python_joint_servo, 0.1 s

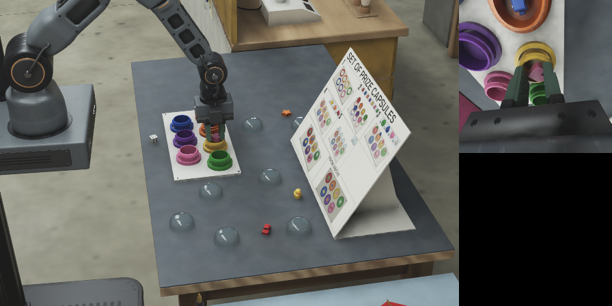R joints -5 42 108 0 30 -89, 496 39 45, 1 0 -100, 100 6 1, 24. Torso joints 583. Base. Camera 403 -1650 1084, 6 84 -55, 100 -9 -2
arm.servo_j([-0.089, 0.735, 1.882, 0.004, 0.519, -1.549])
arm.gripper.move(0.024)
torso.move(0.583)
base.move(0.000, 0.000, 0.000)

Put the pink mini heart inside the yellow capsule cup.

arm.servo_j([-0.089, 0.743, 1.881, 0.003, 0.510, -1.548])
arm.gripper.move(0.022)
